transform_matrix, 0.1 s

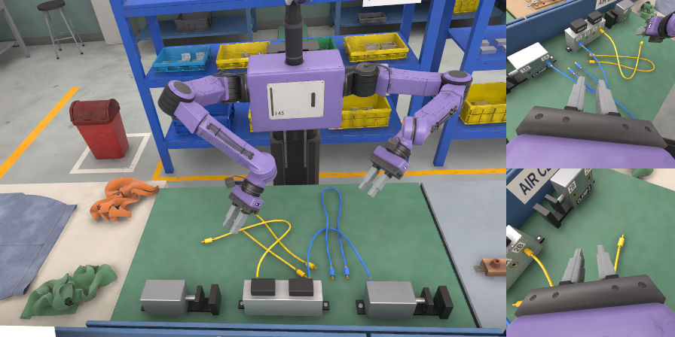R 544 -220 104, 49 -52 -70, -73 -68 -1, 26. L 509 188 209, 47 -63 -62, -80 -60 0, 23. Base. Camera 1293 -40 972, -76 -9 -64, -4 99 -9
right matrix: 0.476 -0.732 0.488 0.544 -0.520 -0.681 -0.515 -0.220 0.710 -0.008 -0.704 0.104; gripper: 0.026
left matrix: 0.371 -0.799 0.474 0.509 -0.496 -0.602 -0.626 0.188 0.785 -0.003 -0.620 0.209; gripper: 0.023
base: 0.000 0.000 0.000

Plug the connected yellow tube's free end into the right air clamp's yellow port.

right matrix: 0.362 -0.853 0.376 0.522 -0.590 -0.522 -0.616 -0.235 0.722 0.001 -0.692 0.100
